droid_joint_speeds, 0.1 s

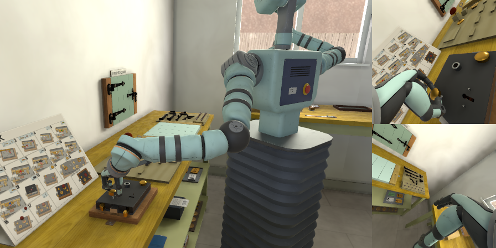R joints -13 98 42 114 122 -94 55, 364 -423 416, 0 0 -100, 100 0 0, 81, tips 13 -10 103, 18 89 104, 3 90 105. L joints -40 38 53 80 105 -71 -32, 68 697 52, 3 1 -100, -96 -26 -3, 10, tips 15 -23 91, 15 -53 92, 5 -38 52. Torso joints 390. Base. Camera -632 953 478, 77 -59 -27, -60 -80 2

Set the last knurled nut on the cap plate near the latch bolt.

[0.00, 0.00, 0.01, 0.01, 0.00, -0.01, 0.01, 0.00, 0.000, 0.000, 0.000, 0.000, 0.000, 0.000, 0.000, 0.000, 0.000, -0.01, 0.00, 0.01, 0.00, 0.01, -0.01, -0.01, 1.00, 0.000, 0.000, 0.000, 0.000, 0.000, 0.000, 0.000, 0.000, 0.000, 0.000, 0.000, 0.000, 0.00]
